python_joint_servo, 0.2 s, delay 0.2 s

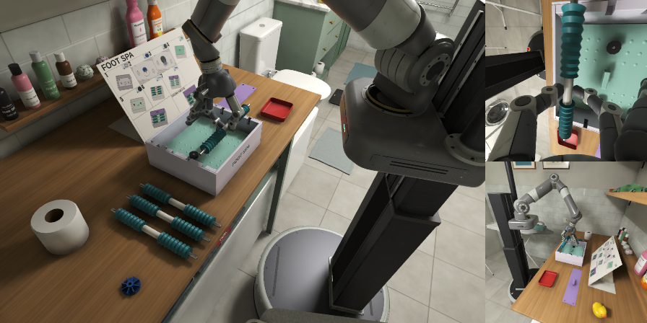R joints -32 52 -52 112 27 72 -49, 475 -53 166, -28 10 -95, 91 -30 -30, 12, tips 0 -15 176, 30 126 155, 0 21 177, -30 126 155. Torso joints 921. Base. Camera 317 683 731, 10 -71 -69, -98 -19 6
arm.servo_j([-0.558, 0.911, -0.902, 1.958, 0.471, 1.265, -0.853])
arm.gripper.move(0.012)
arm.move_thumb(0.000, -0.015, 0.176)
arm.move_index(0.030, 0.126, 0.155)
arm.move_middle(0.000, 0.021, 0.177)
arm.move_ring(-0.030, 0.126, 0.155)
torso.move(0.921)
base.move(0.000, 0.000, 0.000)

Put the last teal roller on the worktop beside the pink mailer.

arm.servo_j([-0.615, 0.933, -0.927, 1.790, 0.467, 1.326, -0.731])
arm.gripper.move(0.000)
arm.move_thumb(0.000, -0.007, 0.173)
arm.move_index(0.030, 0.126, 0.156)
arm.move_middle(0.000, 0.010, 0.173)
